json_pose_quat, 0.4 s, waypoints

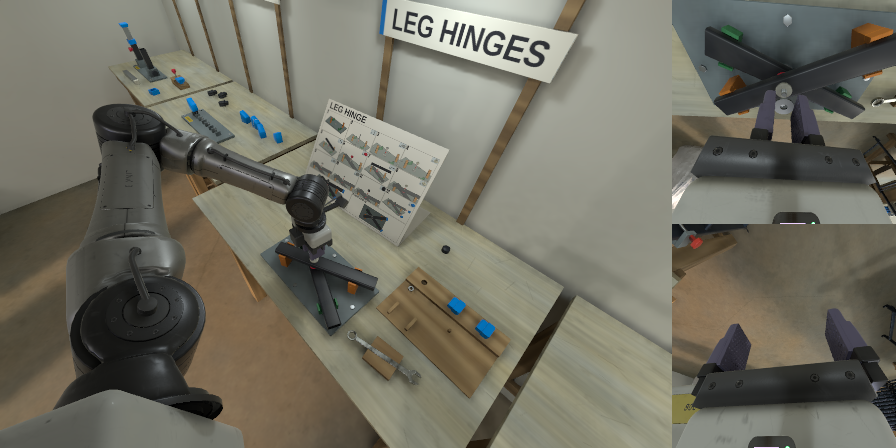R 299 -359 257, 0 0 -100, 0 -100 0, 94. L 285 459 98, 0 0 -100, 22 -98 0, 22. Base. Head 68 49. Camera 189 72 646, 25 61 -75, 93 -37 0
{"right": {"position": [0.299, -0.359, 0.257], "rotation": [0.000, -1.000, 0.000, 0.000], "gripper": 0.094}, "left": {"position": [0.285, 0.459, 0.098], "rotation": [0.001, -0.994, -0.110, -0.001], "gripper": 0.022}, "base": [0.000, 0.000, 0.000], "head": [1.187, 0.855]}

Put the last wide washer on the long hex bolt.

{"left": {"position": [0.285, 0.459, 0.076], "rotation": [0.001, -0.994, -0.111, -0.002], "gripper": 0.000}, "head": [1.185, 0.855]}
